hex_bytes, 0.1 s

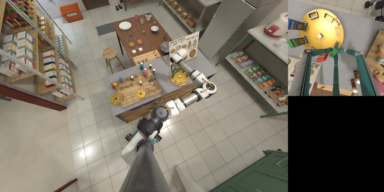R 333 925 649, 7 100 4, -99 7 -11, 11, tips 0 -19 199, 6 5 198, -8 5 197. Base. Head -50 68. Camera 1041, 0 93 37, 100 0 0

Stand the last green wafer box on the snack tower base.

7F28058147E480181DFFF800800800800800800800800800800800800800800
